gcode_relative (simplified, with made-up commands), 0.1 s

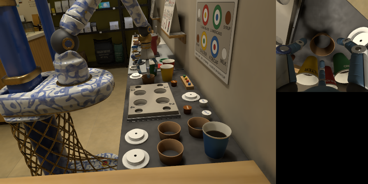R 407 270 65, 0 0 -100, 0 100 0, 91, tips 0 -54 147, 46 26 147, -46 27 147. Base. Camera 369 -808 453, -3 90 -43, 100 -1 -9

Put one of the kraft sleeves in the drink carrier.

G91 G1 X-0.1 Y-0.5 Z-5.4 A0.0 B0.0 C0.0 S91.4
